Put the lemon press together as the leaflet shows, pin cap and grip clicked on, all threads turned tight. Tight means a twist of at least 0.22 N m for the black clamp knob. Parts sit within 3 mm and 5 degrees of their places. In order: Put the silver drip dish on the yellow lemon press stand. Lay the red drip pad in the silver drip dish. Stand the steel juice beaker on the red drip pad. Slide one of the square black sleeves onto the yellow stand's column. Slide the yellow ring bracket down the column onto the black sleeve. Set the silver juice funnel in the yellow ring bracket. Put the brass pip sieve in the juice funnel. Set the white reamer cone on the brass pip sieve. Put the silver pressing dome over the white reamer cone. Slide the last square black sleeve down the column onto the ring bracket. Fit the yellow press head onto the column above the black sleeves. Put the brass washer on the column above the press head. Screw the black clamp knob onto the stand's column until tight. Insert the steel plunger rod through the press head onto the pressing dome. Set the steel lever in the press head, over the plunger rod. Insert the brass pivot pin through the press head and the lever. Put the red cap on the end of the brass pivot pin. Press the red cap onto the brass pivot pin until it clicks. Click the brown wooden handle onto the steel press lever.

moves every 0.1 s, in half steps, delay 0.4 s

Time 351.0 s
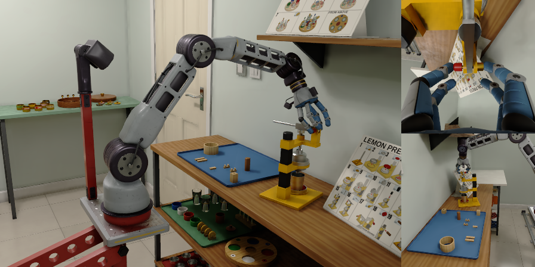C515 R608585593541582460570500572051t518468647i518534647m482531647r482469647e497519582

Rt501536484i500449475m500478488r500522488
Rt501536485m500482491r500519491
Rr500518491
Rt500535485i500449476m500483489r500517489
Rt500534486i500450478m500484490r500516490
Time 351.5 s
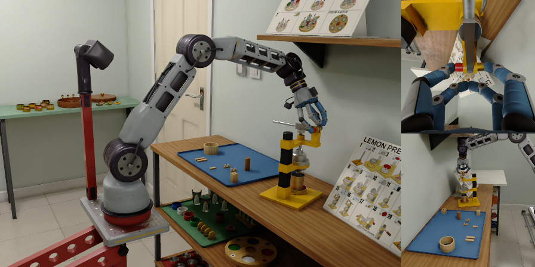C515 R608585593541582460570500572046t518471646i518533646m482505638r482494638e497519582

Rt500533487i500451479m500486491r500514491
Ri500452479m500487491r500513491
Rt499532488m500488492r500512492
Rt499532487r500511492
Rt500534486i500450477m500487491r500513491
Ri500449476
R501500502500498500500t500535485i500448475m500487491r500513491
R499500504500494500500m500488491
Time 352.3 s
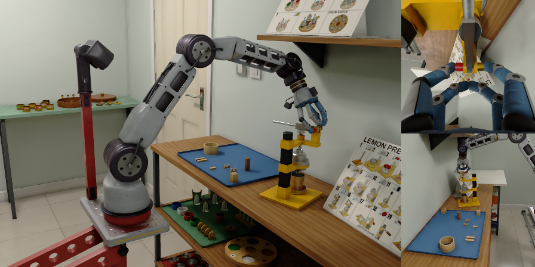C515 R608585593541582460570500572046t519471646i518533646m482505638r482495638e497519582

Ri500449476
R499500502m500489492r500511492
R499500502
Rm500489493r500510493
Rm500490494
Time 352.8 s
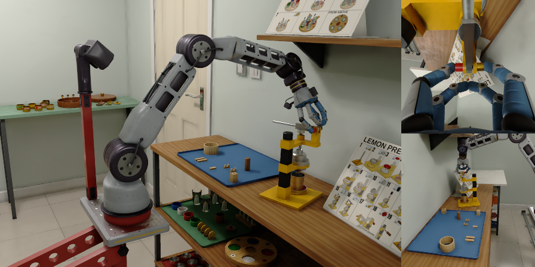C515 R608585593542582460569500573046t518471646i518533646m482505637r482495637e496519581

hold
Rt501528490i500459485m500494496r500506496
Rt500510498i500485497m500503499r500497499
Rt500499500i500500501m500508500r500492500
Ri500501500r500492501
Rm500505501r500495501
Rt500500499m500501501r500499501
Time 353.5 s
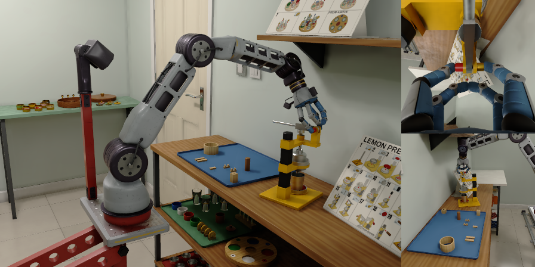C515 R608585594542582461568500573046t518471646i518533647m482505636r482494636e496518581

Rt500498499i500502499m500503502r500497502
R499496502t500494500i500506500m500512506r500488506
R495490506t500490500i500510499m500522508r500479508
R488478510i500508500m500523507r500478507
R483470513t501496500i500504500m500517504r500484504
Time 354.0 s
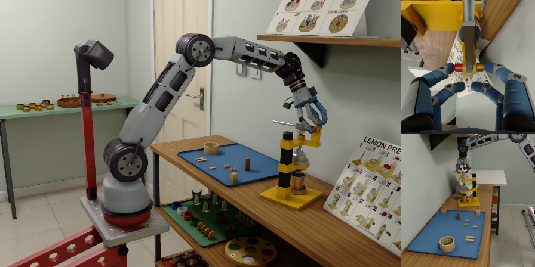C515 R608585594542582461568500573052t518468646i518536647m482513636r482487636e496518581

R487474512i500500501m500509502r500491502
Ri500498500m500504501
Ri500497500m500502501r500498501
hold
Ri500498500
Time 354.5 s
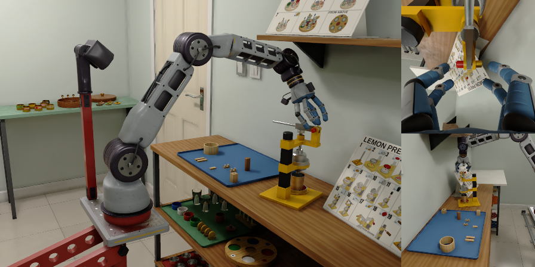C515 R606581596543582461568500573071t518459646i518545647m482539646r482462646e494517582

R491500499506504498500t500504500i500497500m500496500r500504500
R475498499517516495500t500505501i500494500m500495500r500505500
R456496499531530491500t500505501i500495500m500495500r500505500
R440498502539540490500t500505500i500495500m500495500r500505500
R430502503544546493500t500504500i500495500m500495500r500505500
R425508506547550496500t500504499i500495499m500495499r500505499
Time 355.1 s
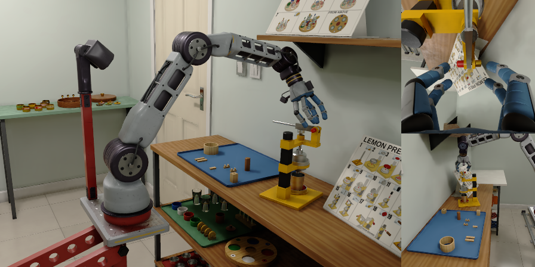C515 R605580596542582461569499573066t519460646i518542647m482541647r482459647e493517582

R423516509549552502500t500511498i500485497m500485497r500515497
R422524513549550508500t500501500i500499500m500499500r500501500
R425536521549546516500t500497501m500503501r500497501
R426546531551544522500
R429558542554538525500
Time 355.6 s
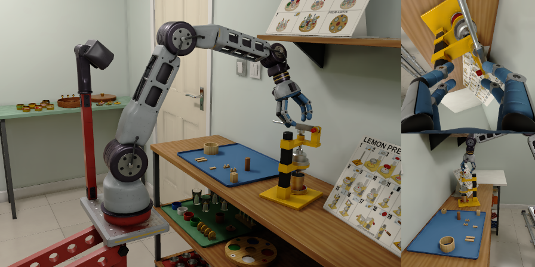C515 R590581597538589476587474541051t519467647i518534647m482533646r482467647e481509575

R436566551554534527500
R445574561557526531500
R454580575560518532500
R462584589564506526500
R473586602567492519500
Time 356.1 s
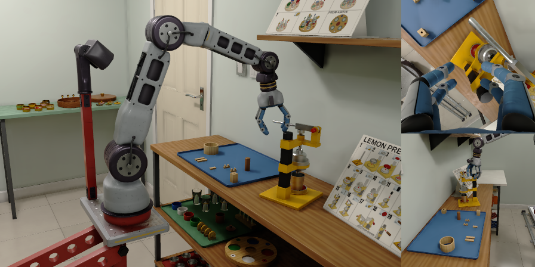C515 R569592606520598509598482488049t519468647i518532647m482532647r482468647e472505569

R481586608568484511500
R486584613568480504500
R488578612570480497500
R491576609570480491500
R494568598569482485500
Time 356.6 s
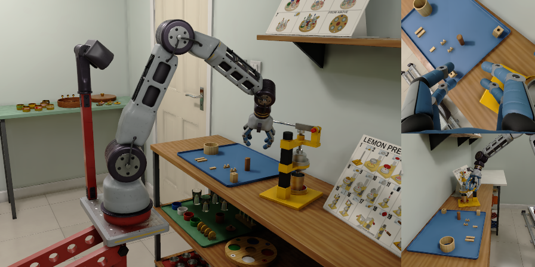C515 R559612629500583556597513480049t519467647i518533647m482532647r482468647e480508570

R497562587566480482500
R499550571559482482500
R500540554547486484500
R500524534531492486500
R500512515517496493500
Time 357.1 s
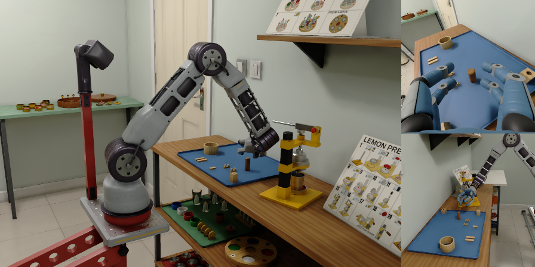C515 R556629656490541591599513505049t519467647i518533647m482532647r482468647e506525579

hold
R500500500
hold
hold
hold
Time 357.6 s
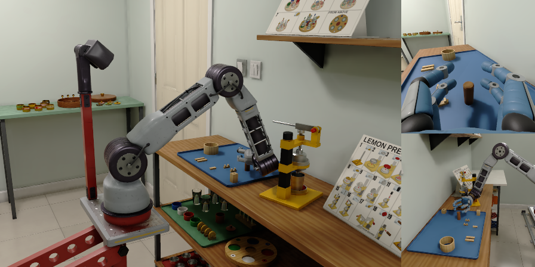C515 R556635666484514598599500516049t519467647i518533647m482532647r482468647e521544588

R500522500t500504500i500497500m500497500r500504500
R500544500t500506500i500495500m500495500r500505500
R500558500i500495500m500495500r500505500
R498550501t500506500i500495500m500495500r500505500
R500538500t500506500i500495500m500495500r500505500
R500524500t500506500i500495500m500495500r500505500
Rt500506500i500495500m500495500r500505500
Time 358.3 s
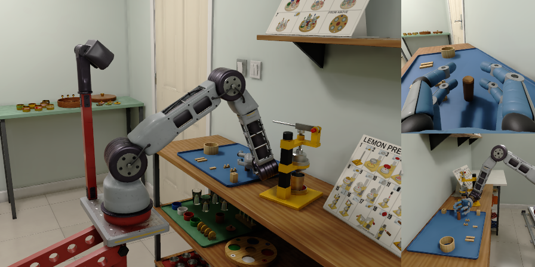C515 R556639666484514598599500516044t519471647i518530647m482530647r482471647e523547589

R500504500t500506500i500495500m500495500r500505500
Rt500506500i500495500m500495500r500505500
Rt500506500i500495500m500495500r500505500
Rt500501500i500500499m500495500r500505500
Rt500500499m500500499r500502500
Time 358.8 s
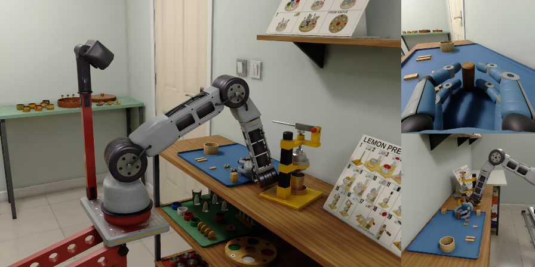C515 R555648666484514598599500516025t519481647i518522647m482522647r482479647e527554590

Rt500506498i500493498m500495498r500505498
Rt500510496i500488497m500490496r500510496
Rt500512496i500484496m500485495r500514495
Ri500484495r500513495
Ri500485495
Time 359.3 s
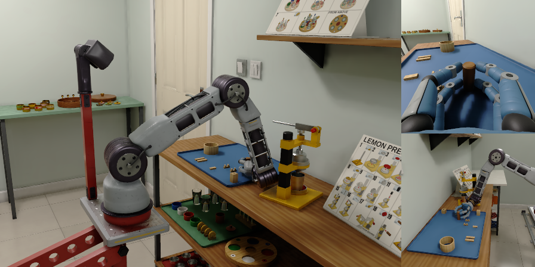C515 R555648666484514598599500516022t519484647i518521646m482519647r482483647e527553590

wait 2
R500496500
R500488500
R500476500
R500466500496500499500
R498450494483498493500
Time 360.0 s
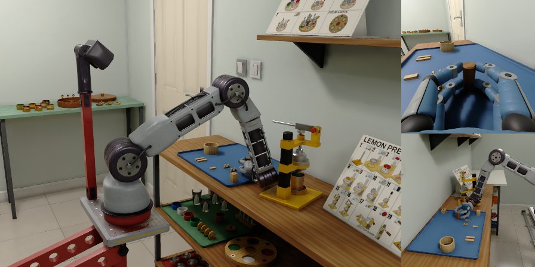C515 R555648666484514598599500516018t519486647i518520647m482518646r482484646e527553590

R498436486468496485500
R497428476455494476500
R498432471445492471500
R498430467441490466500
R502432466442486461500
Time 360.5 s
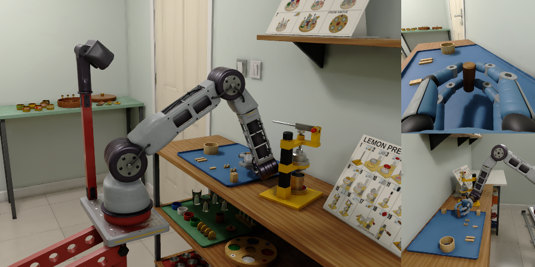C515 R555639665484522596599498517018t519486647i518520647m482518646r482484646e522546589

R504428465444480461500
R509428468445476462500
R511426467445472464500
R513426467445468469500
R512422465441468472500
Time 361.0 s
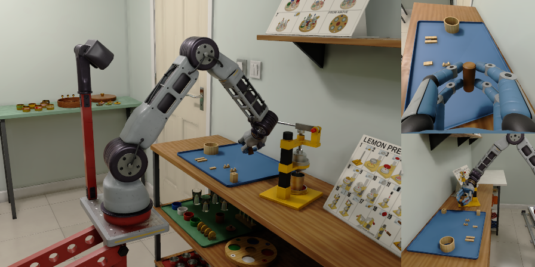C515 R555624657489566575594481530018t519486647i518520647m482518646r482484646e499521582

R514420464438472475500
R512418463437478477500
R512422465438484481500
R510432470447490485500
R508450477459494489500
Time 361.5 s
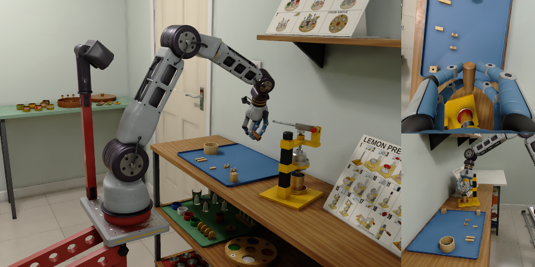C515 R559605647499594534576479561018t519486647i518520647m482518646r482484646e484512581

R502474487475498495500
hold
hold
hold
R500500500
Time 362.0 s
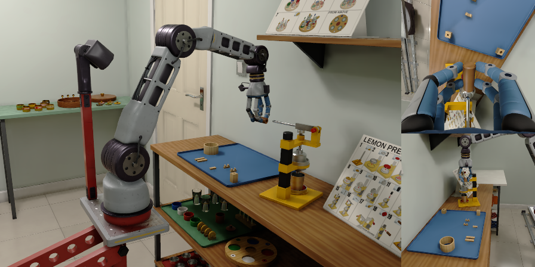C515 R562588638511599493567498574018t519486647i518520647m482518646r482484646e480511586

R505500496
R513500488500498500500
R519500482
R523500478502498501500
R519500482
R514500485
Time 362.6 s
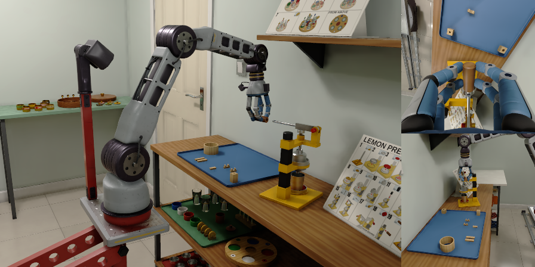C515 R562588638511599491567500574018t519486647i518520647m482518646r482484646e480512588

R510500491
R510500491
R506500494
hold
hold
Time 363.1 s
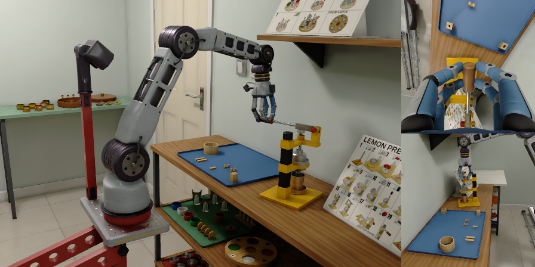C515 R566588633510599492566499575018t519486647i518520647m482518646r482484646e482512586

R500500500
hold
R502500499t500512495i500482494m500484494r500515494
R508500493t500515493i500478491m500479492r500520491
R517500487t500516493i500477490m500479491
R522500483500502500500
R522500483r500520491
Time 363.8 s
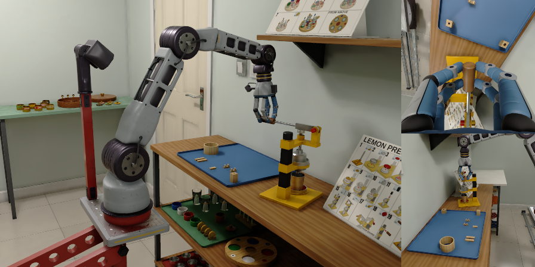C515 R568588632510599492566499575018t519486647i518520647m482518646r482484646e483513586

R522500483
R520500483i500477491
R515500487
R511500488
R510500491
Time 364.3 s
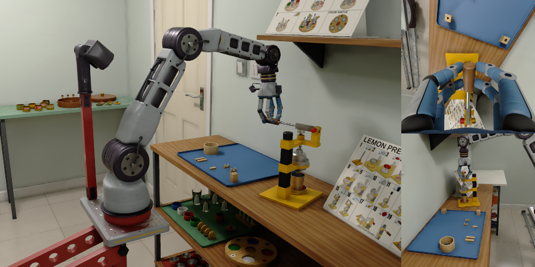C515 R572588629510599492567500575017t519486647i518519646m482517646r482485646e485514585

R508500491
hold
hold
R502500499
hold
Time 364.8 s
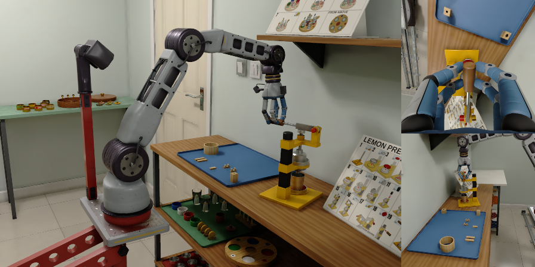C515 R575588626510599492567499575017t519486647i518519646m482517646r482485646e487514584

hold
hold
R499500502
R495500506
R494500506
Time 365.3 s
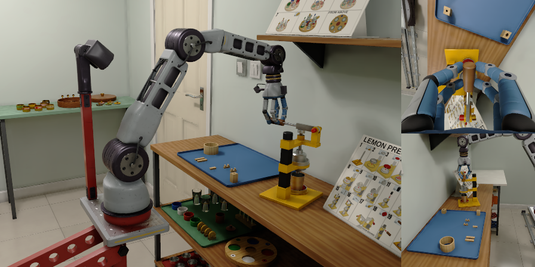C515 R576588625510599492567499575017t519486647i518519646m482517646r482485646e488514584

R494500506
R495500504
hold
R497500503
hold
hold
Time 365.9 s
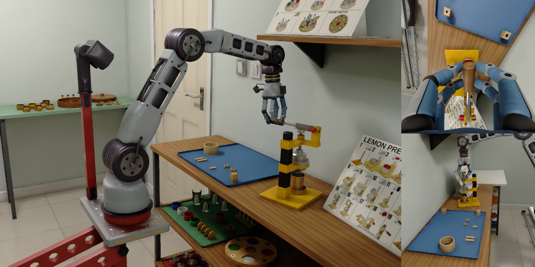C515 R575588626510599491567499574017t519486647i518519646m482517646r482485646e487514584

R500500500
R501500498
R501500498
hold
hold
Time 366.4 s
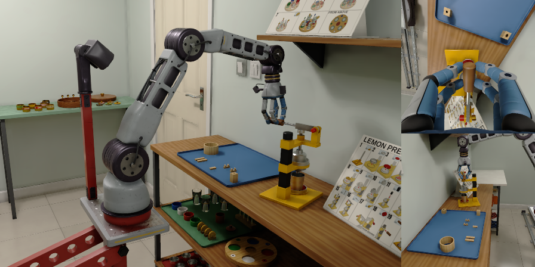C515 R575588626510599491567499574017t519486647i518519646m482517646r482485646e487514584

R500500500500502500500t500508497i500488496m500489496r500511496
Rt499500500i500499500m500499500r500501500
Rt500499500i500501500m500501500r500499500
hold
Rt500500499i500501500r500499500
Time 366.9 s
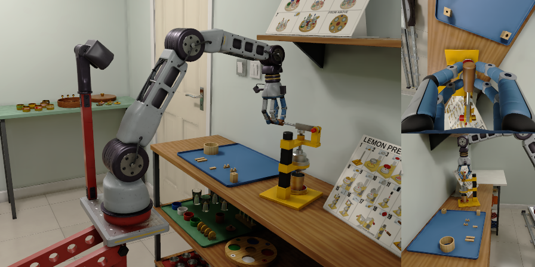C515 R575588626510599492567499575017t519486647i518519646m482517646r482485646e487514584

Rt500499500m500501500
Rt500495500i500504500m500505500r500495500
Rt500489500i500507500m500510500r500492500
Rt500488500i500510500m500511500r500489500
hold
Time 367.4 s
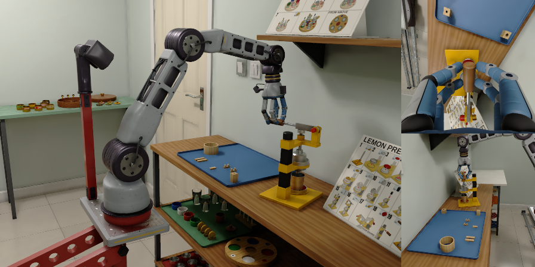C515 R575588626510599491567499574022t519484647i518522647m482519646r482482646e487514584

Ri500504500m500503500
Ri500500499
Ri500498500m500499500
R498494499
R492482494i500499500
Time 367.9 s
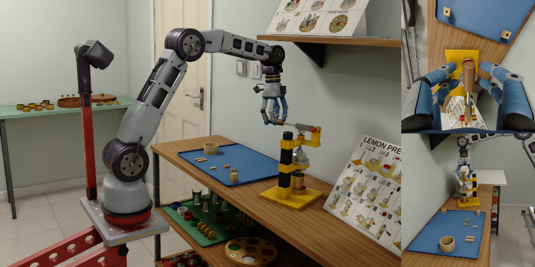C515 R575588626510599491567499574045t519471647i518531647m482531646r482472647e487514584

R485470492
R483466491
R478460490
R474450489
R465434488
R461428489
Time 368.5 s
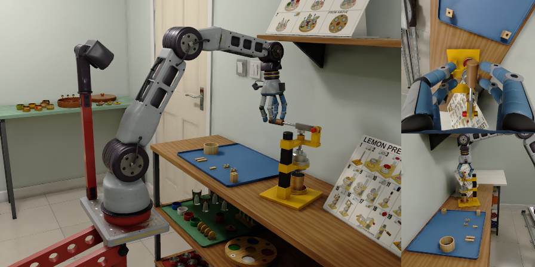C515 R573584625510599491567499574044t519470647i518530647m482530646r482470647e486513583

R460428487
R467438489
R477458492
R489478497
hold
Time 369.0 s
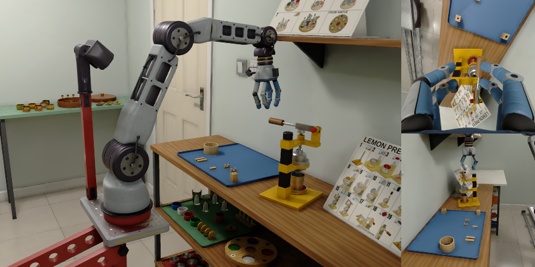C515 R565569622511599492567499574044t519470647i518530647m482530646r482470647e478509580

hold
hold
hold
hold
hold
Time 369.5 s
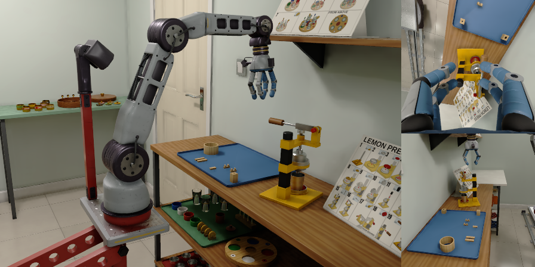C515 R561562621510599491567499574044t519470647i518530647m482530646r482470647e474507577

hold
hold
hold
hold
hold
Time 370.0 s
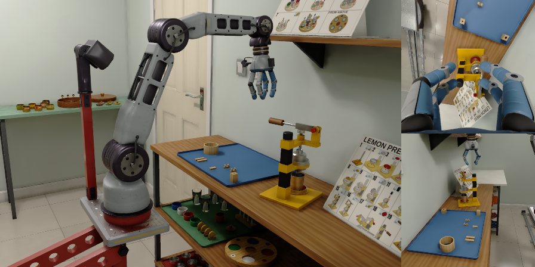C515 R561562621510599491567499574044t519470647i518530647m482530646r482470647e474507578

hold
hold
hold
hold
hold
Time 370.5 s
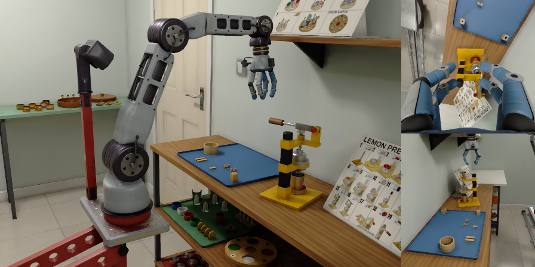C515 R561562621510599491567499574044t519470647i518530647m482530646r482470647e474507578

done
